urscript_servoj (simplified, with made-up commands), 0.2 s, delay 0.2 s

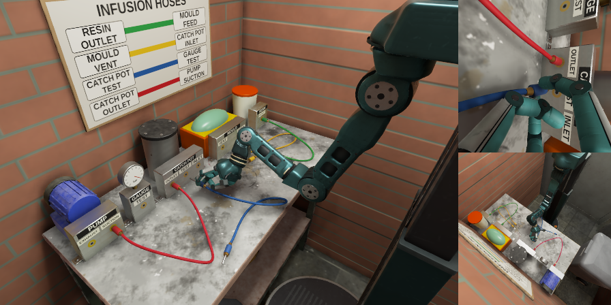R joints -3 11 104 38 -108 11, 523 157 57, 64 51 -58, 76 -32 56, 25, tips 0 30 106, 14 8 149, -15 9 150. Torso joints 710. Base. Camera -16 649 705, 53 -63 -57, -77 -64 0
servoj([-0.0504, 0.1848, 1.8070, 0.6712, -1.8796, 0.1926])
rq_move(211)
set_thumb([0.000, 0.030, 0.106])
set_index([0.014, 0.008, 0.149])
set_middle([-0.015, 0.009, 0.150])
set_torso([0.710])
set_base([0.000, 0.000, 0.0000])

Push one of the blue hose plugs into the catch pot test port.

servoj([-0.0556, 0.2798, 1.6574, 0.6949, -1.8961, 0.2331])
rq_move(237)
set_index([0.002, 0.002, 0.142])
set_middle([-0.002, 0.002, 0.142])
set_base([0.000, 0.000, 0.0001])
